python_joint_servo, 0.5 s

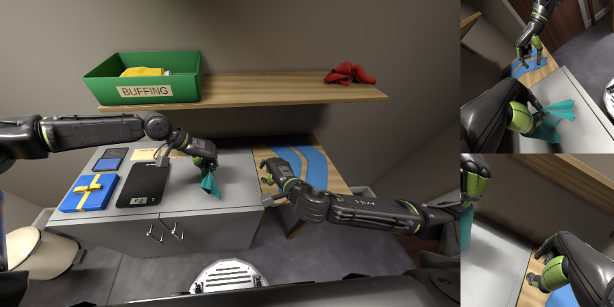R joints 41 62 -76 141 -11 -67 94, 416 -152 910, 45 23 -86, 89 0 46, 17, tips 15 24 124, 15 69 125, 6 43 74, -10 40 66, -21 39 60. L joints 99 39 -110 106 115 -39 -36, 427 43 938, 1 -5 -100, -4 100 -5, 0, tips 16 -40 122, 17 -55 123, 7 -45 63, -10 -43 56, -22 -42 51. Torso joints 412. Base. Camera 101 -7 1380, 67 -5 -74, -8 -100 0
right.servo_j([0.722, 1.088, -1.331, 2.463, -0.199, -1.163, 1.638])
right.gripper.move(0.017)
right.move_thumb(0.015, 0.024, 0.124)
right.move_index(0.015, 0.069, 0.125)
right.move_middle(0.006, 0.043, 0.074)
right.move_ring(-0.010, 0.040, 0.066)
right.move_little(-0.021, 0.039, 0.060)
left.servo_j([1.732, 0.683, -1.917, 1.847, 2.013, -0.683, -0.624])
left.gripper.move(0.000)
left.move_thumb(0.016, -0.040, 0.122)
left.move_index(0.017, -0.055, 0.123)
left.move_middle(0.007, -0.045, 0.063)
left.move_ring(-0.010, -0.043, 0.056)
left.move_little(-0.022, -0.042, 0.051)
torso.move(0.412)
base.move(0.000, 0.000, 0.000)

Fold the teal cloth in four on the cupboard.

right.servo_j([0.722, 1.089, -1.319, 2.469, -0.186, -1.168, 1.629])
left.servo_j([1.596, 0.861, -1.868, 1.825, 2.147, -0.685, -0.936])
left.move_thumb(0.016, -0.045, 0.121)
left.move_index(0.017, -0.051, 0.122)
left.move_ring(-0.011, -0.043, 0.056)
left.move_little(-0.022, -0.041, 0.052)
torso.move(0.409)
